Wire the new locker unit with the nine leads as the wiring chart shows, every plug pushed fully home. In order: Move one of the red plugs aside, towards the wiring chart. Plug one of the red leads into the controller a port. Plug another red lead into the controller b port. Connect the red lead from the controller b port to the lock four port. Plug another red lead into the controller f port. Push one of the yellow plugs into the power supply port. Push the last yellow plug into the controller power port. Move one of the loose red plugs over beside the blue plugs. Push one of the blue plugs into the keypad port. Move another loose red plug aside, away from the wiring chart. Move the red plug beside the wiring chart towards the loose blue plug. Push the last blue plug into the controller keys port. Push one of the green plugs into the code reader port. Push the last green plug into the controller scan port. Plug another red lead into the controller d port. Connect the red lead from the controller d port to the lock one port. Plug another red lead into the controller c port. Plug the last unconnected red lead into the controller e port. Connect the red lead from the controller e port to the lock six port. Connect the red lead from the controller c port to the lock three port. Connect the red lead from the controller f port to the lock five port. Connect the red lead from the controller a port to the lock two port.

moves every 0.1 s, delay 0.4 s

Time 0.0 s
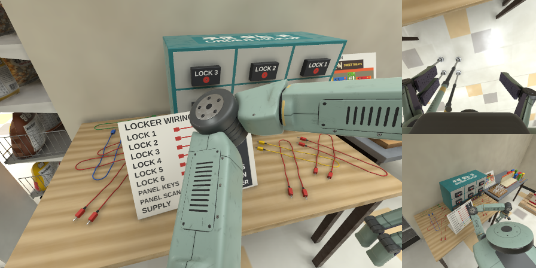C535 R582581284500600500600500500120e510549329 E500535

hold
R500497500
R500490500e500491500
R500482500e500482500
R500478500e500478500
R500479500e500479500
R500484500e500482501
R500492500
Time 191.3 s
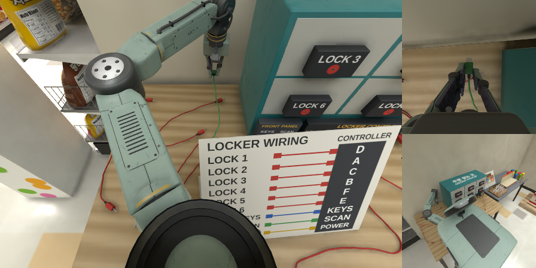C553 R512608408501598519600501492016e457563327 E500553

R481460458511497501500
R481460457512497501500e470482457
R481461457512498501500e473484455
R482462458512498501500e476488456
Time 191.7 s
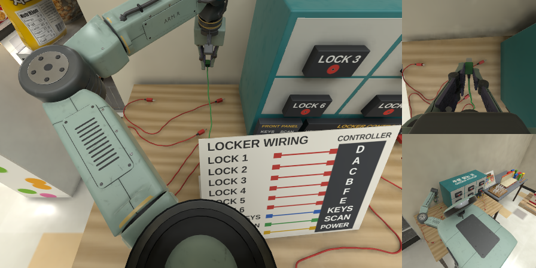C553 R505589392499595531600503495016e443552315 E500553

R482464459512498501500e478492456
R483467462512498501500e482495459
R488475471509499501500
R492484481506499501500
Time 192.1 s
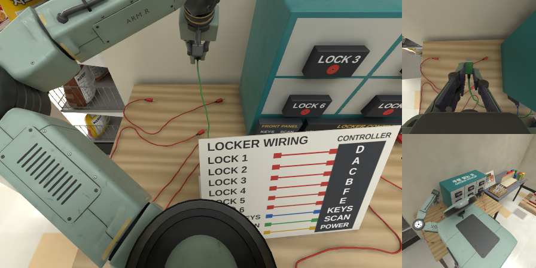C553 R496570372496586551600505500016e428544291 E500553

R495492491
hold
R500500500
hold
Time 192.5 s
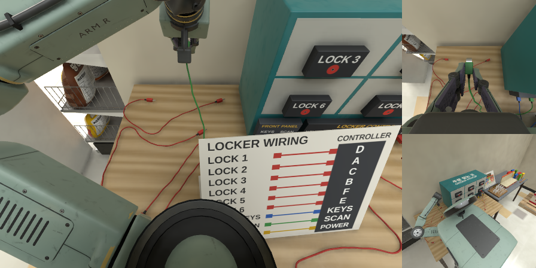C553 R491559359494578562600506502016e422543279 E500553

hold
hold
hold
B499499500
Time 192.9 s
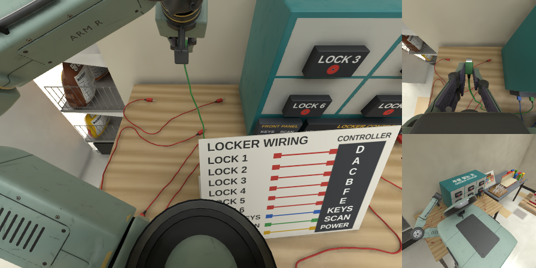C553 R490558358493578563600506503016e422543277 E500553

B497494500
B493487500
B488478500
B484471500
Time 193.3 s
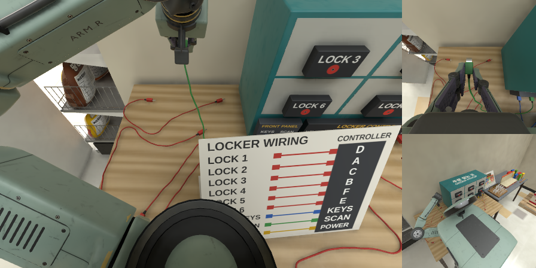C553 R490558358493577563600506503016e422543277 E500553

B481466500
B480464500
B481464500
B482467500
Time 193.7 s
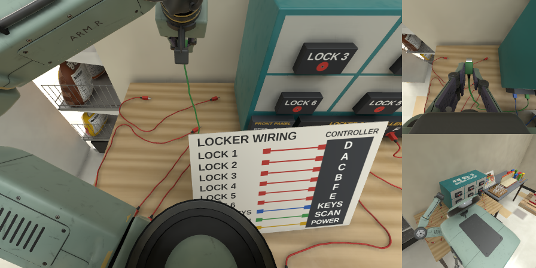C553 R490558358493578563600506503016e420543278 E500553

B484471500
B488478500
B493487500
hold
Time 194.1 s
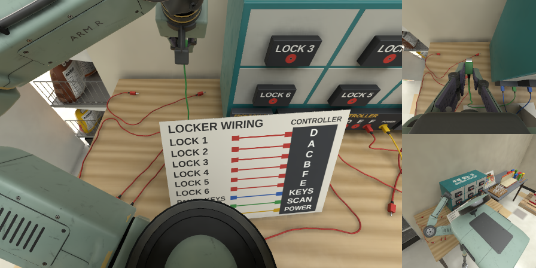C553 R490558358493577563600507503016e420543278 E500553

hold
hold
hold
hold
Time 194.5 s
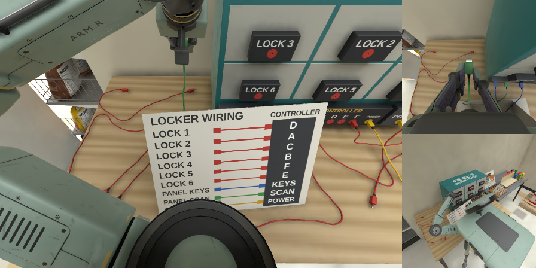C553 R490558358493577563600507503016e421543277 E500553

hold
R500500500499501500500
R501501499495508499500
R501503497491516497500
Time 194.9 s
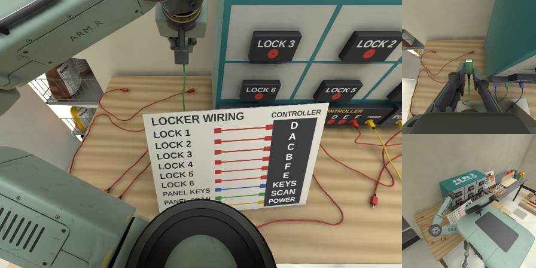C553 R490558358493577563600506503016e421543277 E500553

R501505496485524497500
R502507495481530498500
R504508495480532500500e506513524
R506510495481532502500e511494519
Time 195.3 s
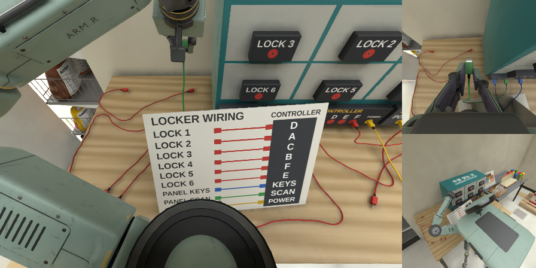C553 R490558357499580559600505495016e421545277 E500553

R512514493481532505500e514481516
R517519491483530506500e517482520
R525526488486527507500e518494527
R531532486489523507500e519502531
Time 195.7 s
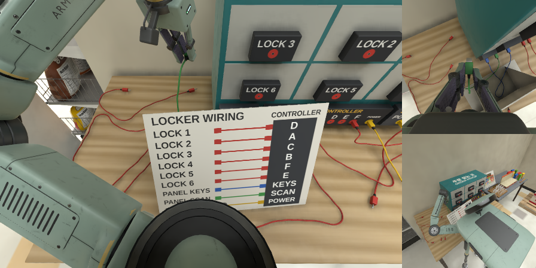C553 R492562355521593530588496452016e421554285 E500553

R537537484491519507500e519506530
R539539485494514506500e518507527
R540541486498509505500
R541542488501504503500
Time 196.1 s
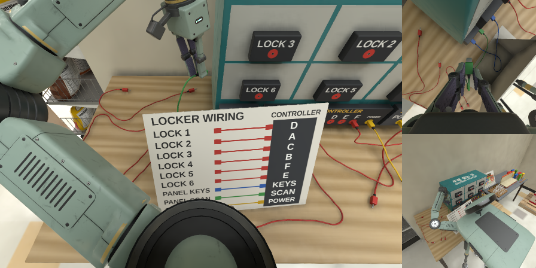C553 R501571351518598498560487421016e428548294 E500553

R542540491503500501500
R543540494504496501500e520505521
R544538498506493501500e524504522
R545535502507490501500e528509525
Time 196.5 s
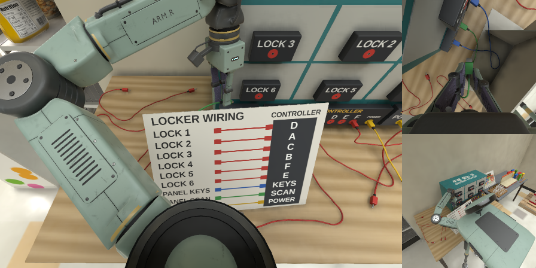C553 R518589344508599488546486412016e436551307 E500553

R545531506506486501500e535506526
R547527509505482502500e543499526
R545520510505478503500e548494523
R543516510504474504500e548491519
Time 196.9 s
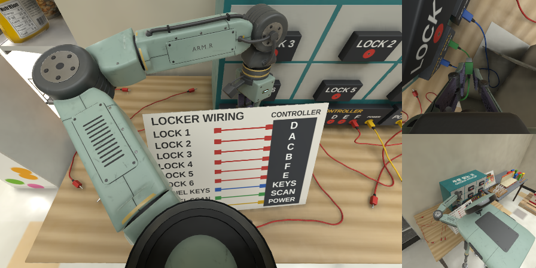C553 R537606342505600494551493414016e446554317 E500553

R536513509503472503500
R529510508503472501500
R523508506504472499500
R518506503504474498500
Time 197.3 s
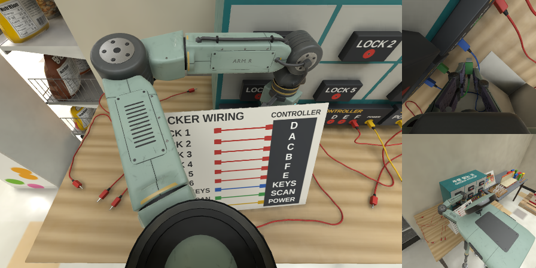C553 R556617346500600502573501432016e464554328 E500553

R516504501506474496500e512494501
R515503499507476495500e509490499
R513504498507481496500
R512504499506487498500
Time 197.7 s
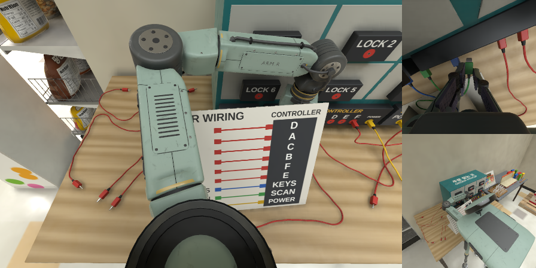C553 R568622349497600505594504467016e479552333 E500553

R507503499504493499500
hold
hold
hold
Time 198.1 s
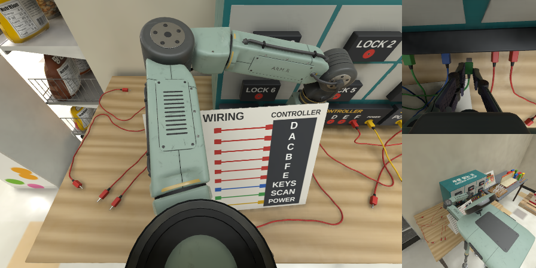C553 R574624348500599514600501498016e485550334 E500553

R501500500
hold
R500500500
hold
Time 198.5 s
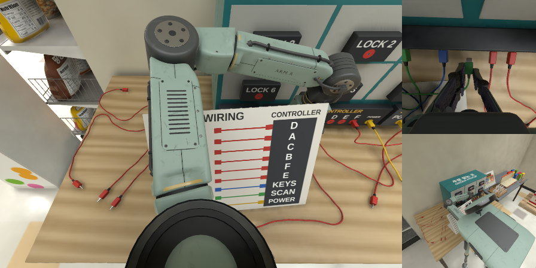C553 R575624348500599517600500502016e487549334 E500553

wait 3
R500501504503500500500
R500501507506500501500e501503501
R500501507506500501500e500509503
R500501506504500500500e499509503
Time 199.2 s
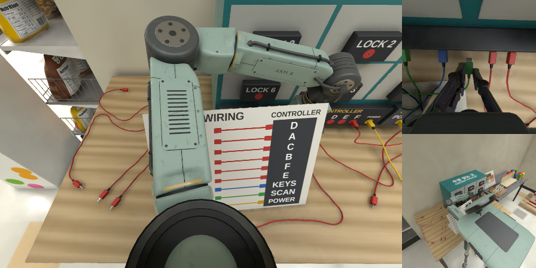C553 R575624348500599517600500502016e487549334 E500553

R500501505e499504501
R499501504501500500500e499502500
R500500503
hold
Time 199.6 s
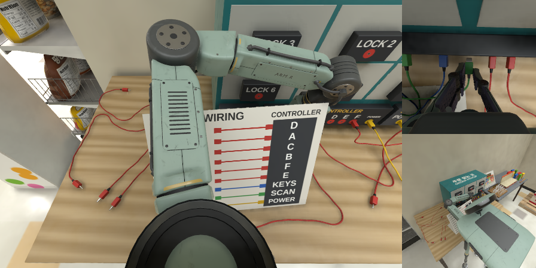C553 R575625351499597524600501502016e487551334 E500553

hold
R500500503
R500501505
R500502507
R500503510
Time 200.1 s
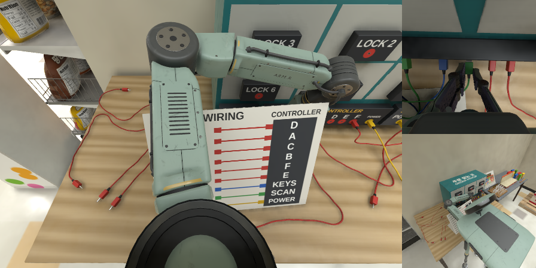C553 R575625352499597524600501502016e487552335 E500553

R500504509503500500500
R500504507505500500500
R500501502501500500500
R500499500497500500500
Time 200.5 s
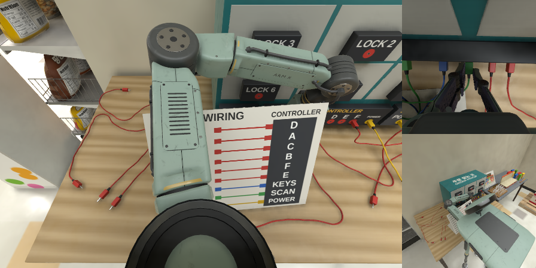C553 R575625353499597524600501502016e487553335 E500553

hold
hold
R500500500500499500512
hold
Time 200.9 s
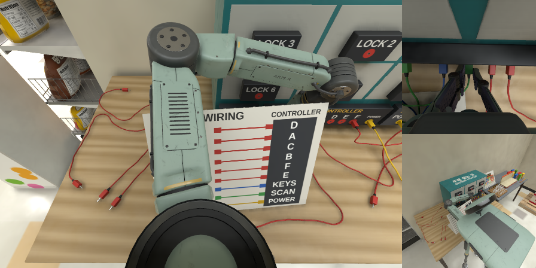C553 R575625353499596526600501502016e487552335 E500553

hold
hold
hold
hold
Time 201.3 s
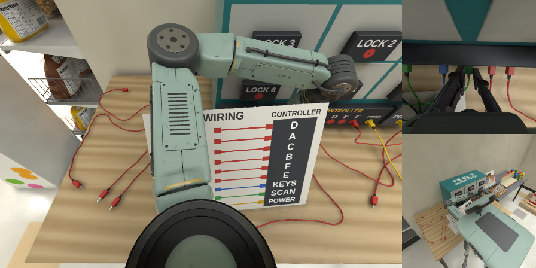C553 R575625353499597525600501502017e487553335 E500553

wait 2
Re500492498
Re503479494
Re505471491
Re507471490
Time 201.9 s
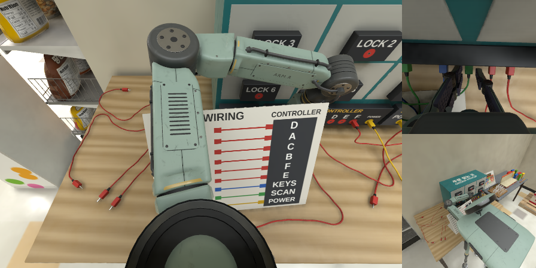C553 R575625353499597525600501503028e487553335 E500553

Re508471489
Re506478491
hold
hold
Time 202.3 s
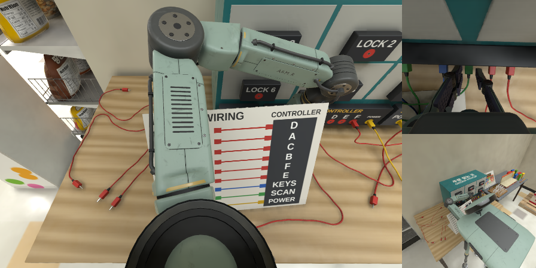C553 R575625353499597525600501503028e488546333 E500553

R499492497500501500500e494503501
R498484494499502500500e489508502
R492486494498503500500e482513503
R486493496496505500500e477520505
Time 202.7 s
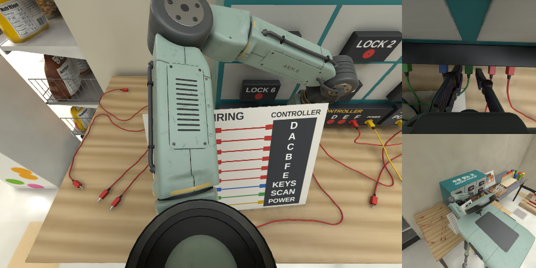C553 R575625353499597525600501503028e491537329 E500553

R484497497495510500500e474528506
R483498496494515501508e475527504
R484499496493519502500e480518501
R484499495493522503500e483511499
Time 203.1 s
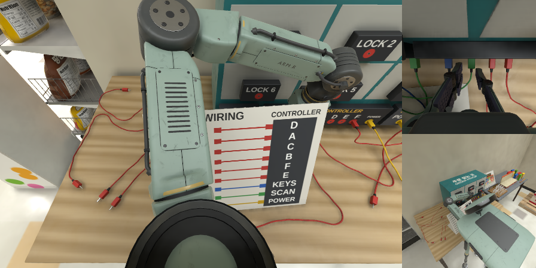C553 R573620351500597523600501499028e486540330 E500553

R481498494493524503500e482508497
R476497494493526503500e479508495
R469495493494528503500e472506491
R461494492496528502500e465506486
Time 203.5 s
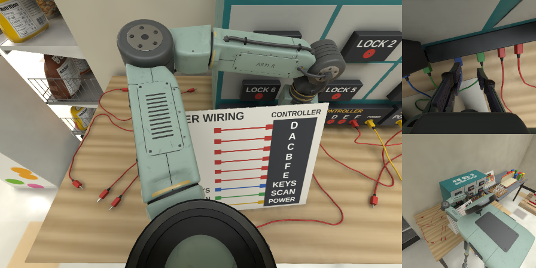C553 R566619350503599513597501475036e476550331 E500553

R452492492498525500500e455505478
R446491493499521499500e449507471
R442491495500517500500e448508466
R439492498500513500500e451507461
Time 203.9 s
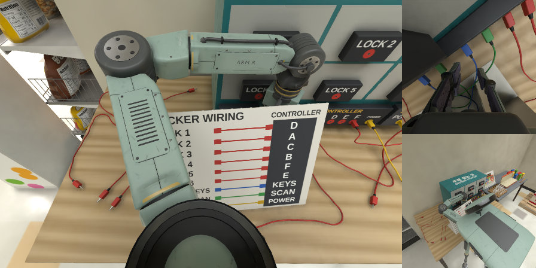C553 R554617346502600504579501439036e466553329 E500553

R440493502500509499500e456509459
R440494507500507499500e459513458
R442495515501505498500e467513461
R445496522502503498500e476511467
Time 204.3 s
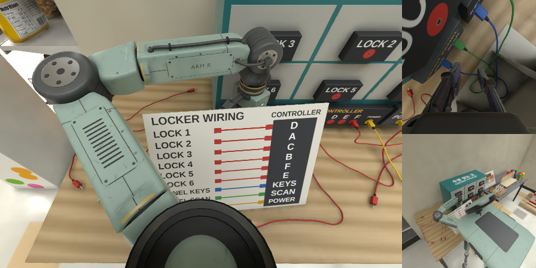C553 R530613344504600503557500418036e444556317 E500553

R454500527503500498500
R467504530504497498500
R479511534506493498500
R487515539508491498500e499510501
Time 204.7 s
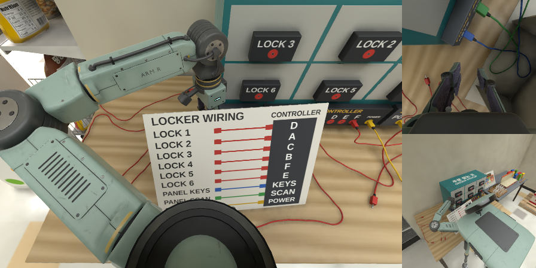C553 R504611348508600504549499413036e427562298 E500553

R488518545511494497500e501514504
R485518550512499495500e500522503
R487514552508503495500e505521511
R491510554504506496500e514514523
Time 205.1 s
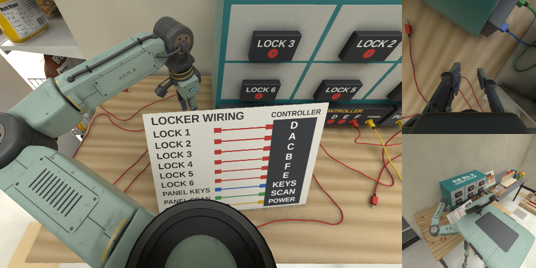C553 R491613361511599511554503416036e421567291 E500553

R498506558499508497500
R502505561496508498500
R506507557494507500500
R506510550495506501500
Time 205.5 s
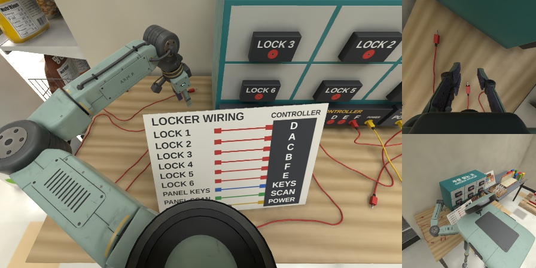C553 R485620383518596522555509417036e423575294 E500553

R505513533497504501500e532497529
R503514518499502501500
R502508508
R502503503
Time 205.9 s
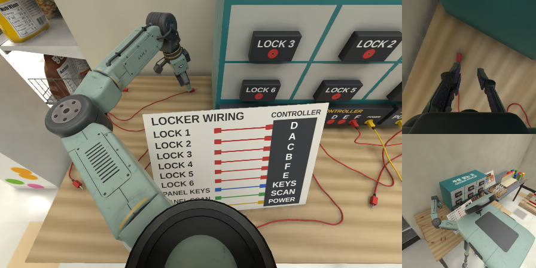C553 R485623407522597512544501410036e437577313 E500553

hold
R501500500
R501502500500500500485
R500509500500501500500
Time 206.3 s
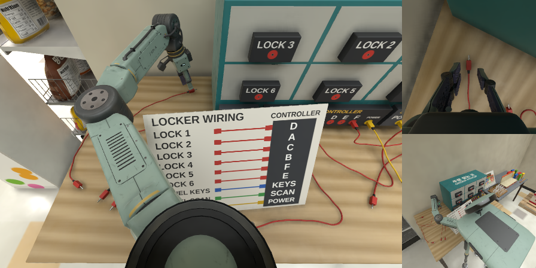C553 R486628414522597509542499409036e447578322 E500553

R500517500
R500519500500501500500
R501515500
R501508500
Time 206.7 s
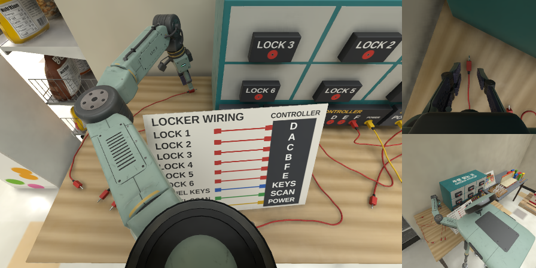C553 R486629414522597510542500409033e447578322 E500553

R500503500501500500479
hold
R500500500500500500500
hold
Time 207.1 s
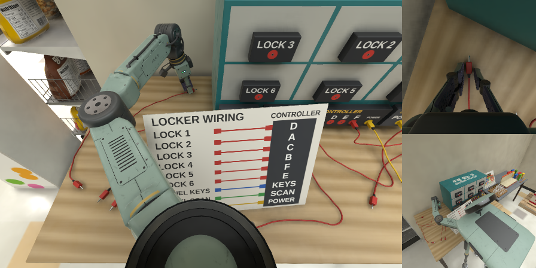C553 R486636414522597509540500409021e447582322 E500553

hold
hold
R500497500
R500481500502497500500e495489497
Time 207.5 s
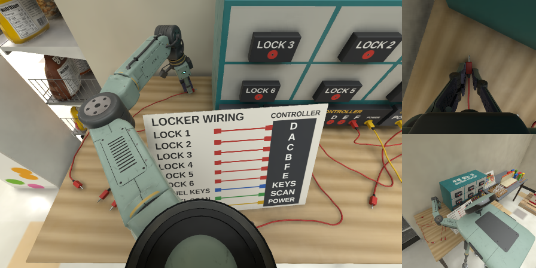C553 R486636414522597510540500409013e447583321 E500553

R499462499504494500500e490480494
R498446498506490500500e487474490
R499440497508487500500e486471488
R500437497509486501500e488468487
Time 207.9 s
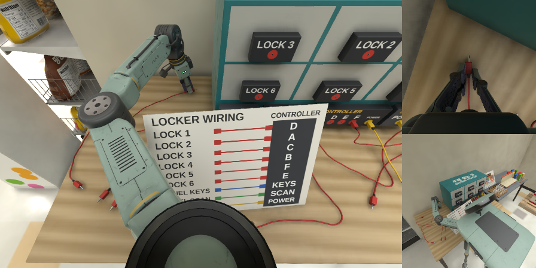C553 R486635414522597510541500409012e447582321 E500553

R500437497509485501500e491467487
R499438497509485500500e493468487
R499438497510485499500e495469487
R500438496510485497500e496472487
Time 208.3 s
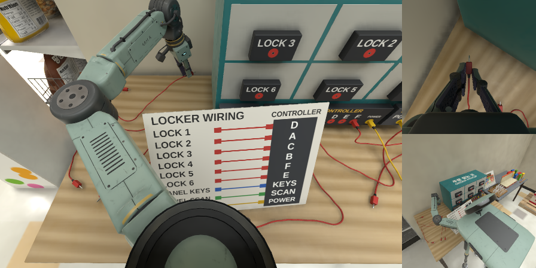C553 R486611413519595524555510417012e442571317 E500553

R501438495510486495500e496474486
R501438495511487494500e496476485
R501439494512487492500e495478483
R501438494513488491500e496479483
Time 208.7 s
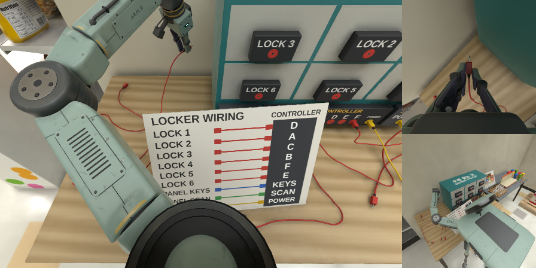C553 R486584412511590541572521434012e438557311 E500553

R502437493514488491500e496488488
R502437493515488491500e497494493
R502438493516488491500e498493493
R502439493517489491500e500497497
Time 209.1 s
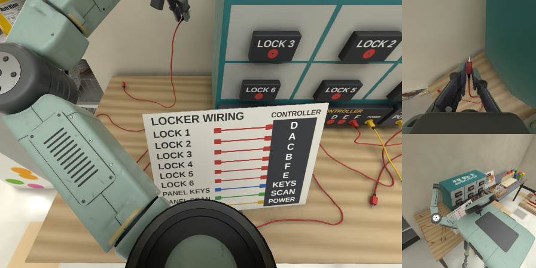C553 R486557409510581558586522454012e437546305 E500553

R502438492518489492500e501495497
R503438493520489492500e503496502
R504437492521489493500e505494503
R504442493520490494500e508496506
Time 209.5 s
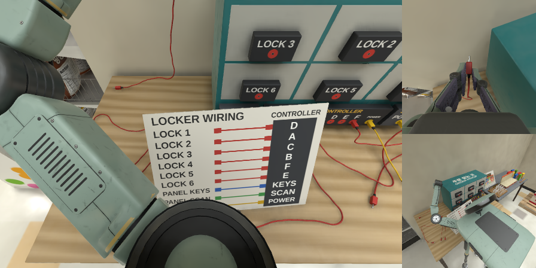C553 R487529406508564577595518475012e436541301 E500553

R504444493519491495500e510496508
R503458495515493497500e508496506
R502471497511495498500e506499506
R501487499506497499500e503502505
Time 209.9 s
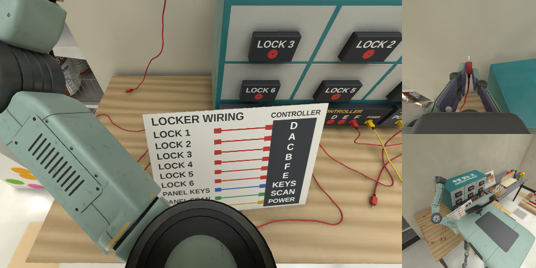C553 R489502402500538592599511495012e437539301 E500553

hold
hold
hold
hold
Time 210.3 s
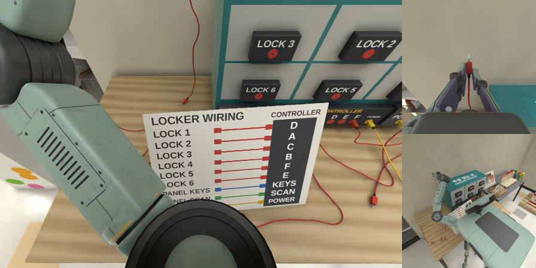C553 R490485400493520598600506506012e441537304 E500553

hold
hold
R499501501
hold
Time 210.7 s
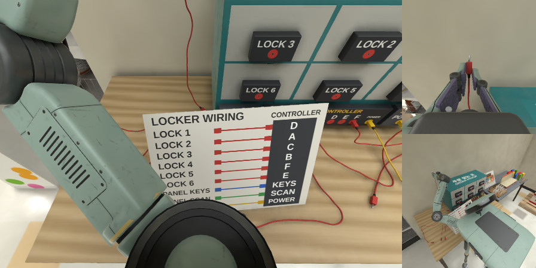C553 R490485400492519598600506506012e441538304 E500553

hold
hold
hold
hold
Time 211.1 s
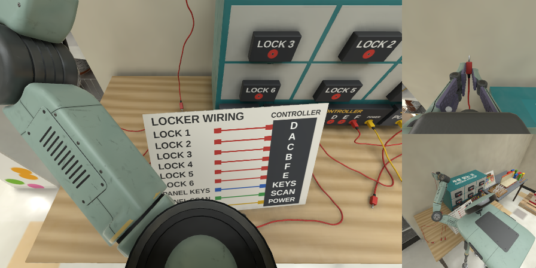C553 R490486400492519598600506506012e441538305 E500553

hold
hold
hold
hold
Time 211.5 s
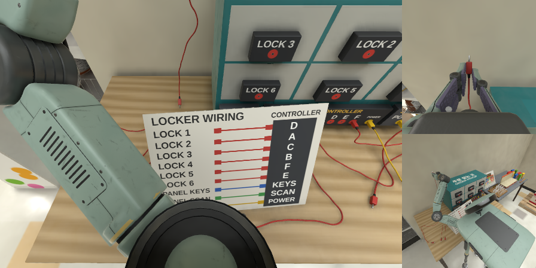C553 R490486400492519598600506506012e441538305 E500553

hold
hold
hold
hold
